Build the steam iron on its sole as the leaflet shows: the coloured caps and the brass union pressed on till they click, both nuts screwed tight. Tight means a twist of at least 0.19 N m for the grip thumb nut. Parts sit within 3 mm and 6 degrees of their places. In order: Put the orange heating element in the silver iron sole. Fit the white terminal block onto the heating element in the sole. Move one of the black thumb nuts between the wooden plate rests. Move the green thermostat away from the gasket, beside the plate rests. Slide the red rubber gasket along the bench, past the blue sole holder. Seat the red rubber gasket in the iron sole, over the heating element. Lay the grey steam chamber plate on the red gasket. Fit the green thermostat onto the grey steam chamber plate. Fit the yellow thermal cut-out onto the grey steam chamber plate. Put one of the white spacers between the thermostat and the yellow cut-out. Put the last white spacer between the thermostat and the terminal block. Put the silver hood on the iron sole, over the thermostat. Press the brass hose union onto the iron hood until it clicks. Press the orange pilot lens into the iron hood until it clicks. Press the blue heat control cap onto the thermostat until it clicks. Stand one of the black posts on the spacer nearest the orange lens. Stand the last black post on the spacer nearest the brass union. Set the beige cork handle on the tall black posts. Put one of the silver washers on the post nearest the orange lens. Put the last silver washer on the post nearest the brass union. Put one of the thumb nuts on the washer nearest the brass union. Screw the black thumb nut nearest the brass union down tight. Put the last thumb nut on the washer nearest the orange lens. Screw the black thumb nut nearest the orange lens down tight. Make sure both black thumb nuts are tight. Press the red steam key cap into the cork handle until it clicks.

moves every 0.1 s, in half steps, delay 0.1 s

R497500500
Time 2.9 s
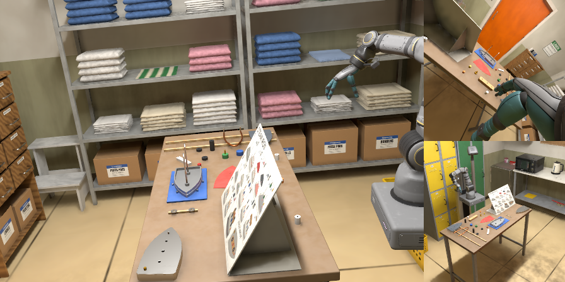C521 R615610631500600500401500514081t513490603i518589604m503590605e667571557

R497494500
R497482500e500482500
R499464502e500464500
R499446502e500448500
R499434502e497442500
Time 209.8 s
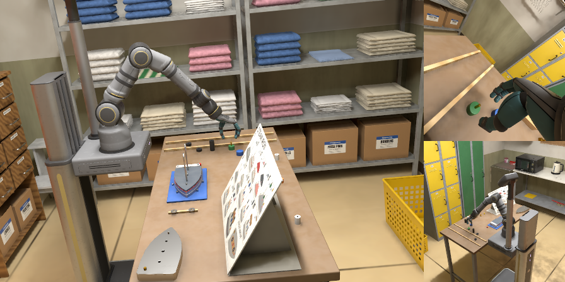C521 R509662690500600500600500501042t513512604i520567605m505566605e429562669

R503504503
hold
hold
hold
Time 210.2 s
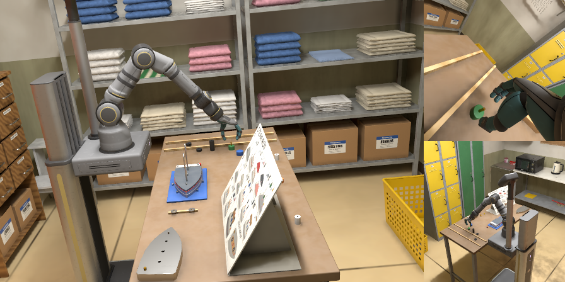C521 R510664691500600500600500501042t513512604i520567605m505566605e430563670

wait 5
R498500499
hold
hold
hold
R500512500
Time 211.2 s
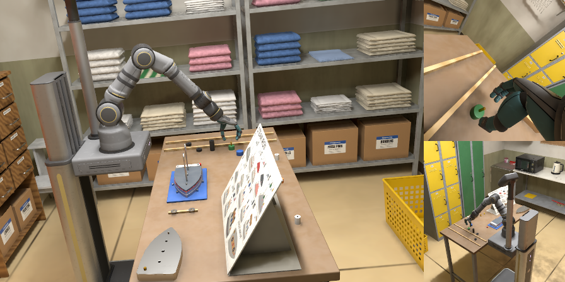C521 R510664691500600500600500501042t513512604i520567605m505566605e430563671

R499526502
R500540503
R499544502
R500542500
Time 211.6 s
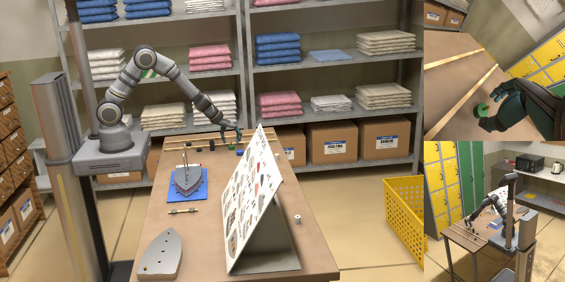C521 R510669692500600500600500501042t513512604i520567605m505566605e431564673

R501536498
R501524498
R501512498500500500500
hold
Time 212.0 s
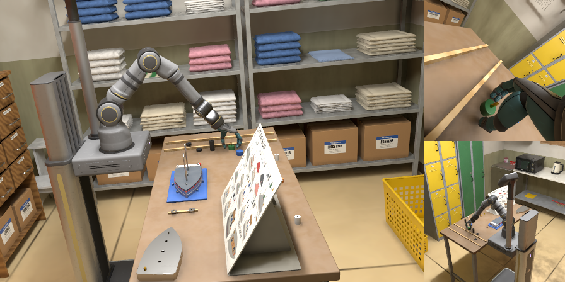C521 R510674692500600500600500501042t513512604i520567605m505566605e435567673

Rt500503500i500497500m500497500
Rt500505500i500495500m500495500
Ri500495500m500495500
Rt500504500i500494500m500495500
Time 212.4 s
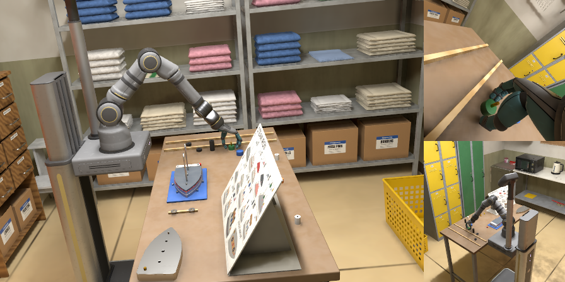C521 R510674692500600500600500501036t513515604i520563606m505563605e435568673

Rt500504500i500495500m500495500
Rt500504500i500494500m500495500
Rt500504500i500494500m500495500
Rt500504500i500494500m500495500
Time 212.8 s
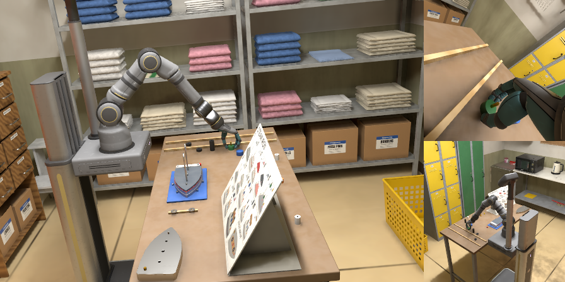C521 R510674692500600500600500501025t513519604i520557606m505557605e435568673

Rt500499500i500499500m500495500
Rt500502500i500497499m500499500
Rt500507499i500496499m500499499
hold
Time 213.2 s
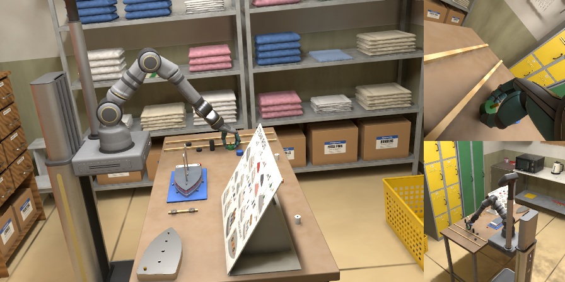C521 R510674692500600500600500501023t513518605i520554606m505554606e435568673

Rt500509498i499496499m500498499
Ri499495499m500497499
Rt501507499
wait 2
R498474496t502508498
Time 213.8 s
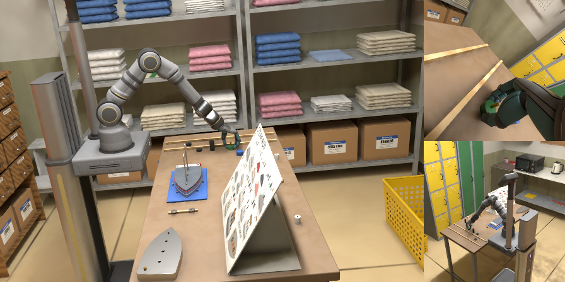C521 R510674692500600500600500501022t512520605i520554606m506554605e435568673

R493450486
R481440455
R465450418
R454464387
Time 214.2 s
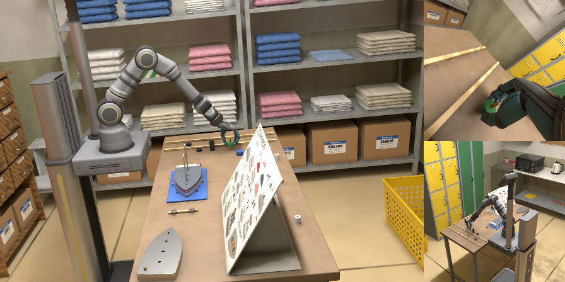C521 R509669690500600500600500501022t513520604i520554606m506554605e431564674

R449474372e452466409
R444478368
R444480368
R444480368
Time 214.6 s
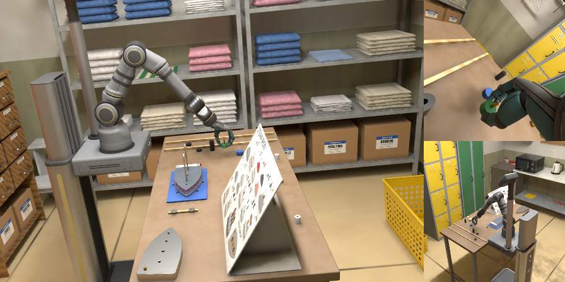C521 R501663671500600500600500501022t513520604i520554606m506554605e423558661

R445480367
R444480365
R444478365
R445478364
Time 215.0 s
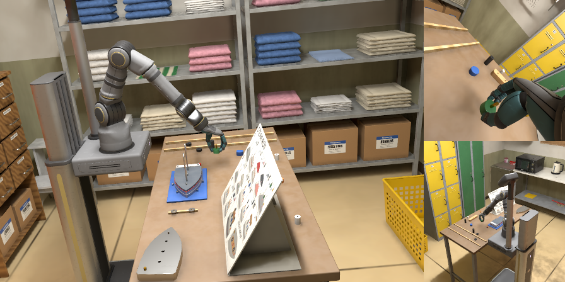C521 R493660651500600500600500501022t513520604i520554606m506554605e413556647

R444480365
R444480365
R444480365e455502472
R443478367e461504475
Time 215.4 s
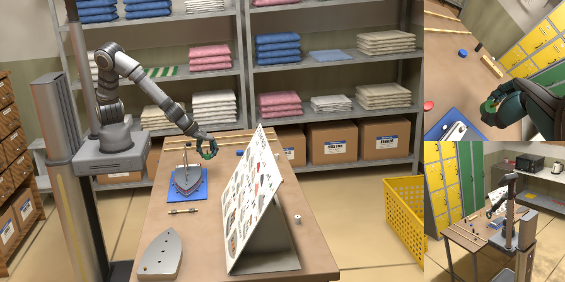C521 R484657629500600500600500501022t513520604i520554606m506554605e404555640

R441480378e463502479
R429482429e461492503
R424490485
R435504521
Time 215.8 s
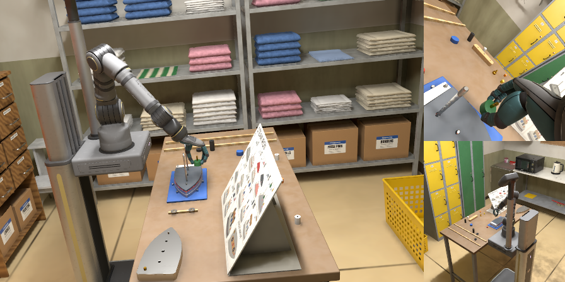C521 R476654612500600500600500501022t513520604i520554606m506554605e397556637

R455518528
R479520519
hold
hold
